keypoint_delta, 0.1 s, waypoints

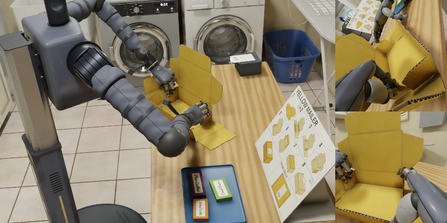R 15 1018 1518, -24 68 69, 80 -27 54, 96, tips 16 -37 106, 21 130 107, 4 130 108, -13 131 105, -31 125 83. L -61 1023 1727, 28 95 11, -65 10 75, 0, tips 15 -39 125, 25 -51 126, 6 -54 125, -10 -43 56, -22 -42 51. Base. Camera 1084, -4 55 84, 100 7 0

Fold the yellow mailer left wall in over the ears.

R501508500497498500498501500t498501500i500500500m500499500r500500500l500500500 L501502501499500500499500500t507481493i495513495m500505498r500500500l501502502
